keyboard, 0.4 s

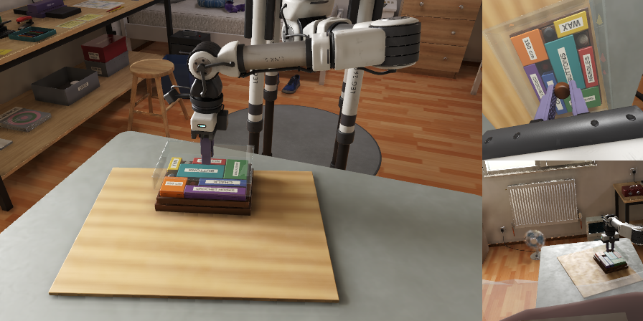R -75 498 759, -3 100 -2, 12 2 99, 23. Base. Camera 613, 0 56 83, 100 -1 0

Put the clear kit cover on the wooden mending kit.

> f14 w1 k2 j1 x11
